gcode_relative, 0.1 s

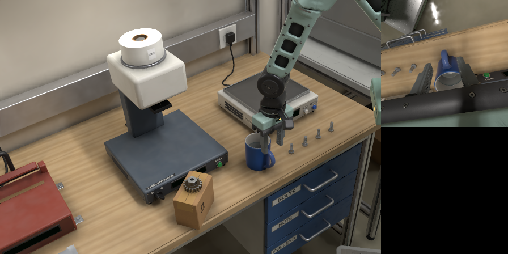R 583 -23 118, 0 0 -100, 71 70 0, 48. Camera 526 963 950, 23 -76 -60, -97 -21 -10

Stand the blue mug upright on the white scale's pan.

G91 G1 X0.0 Y0.4 Z-6.8
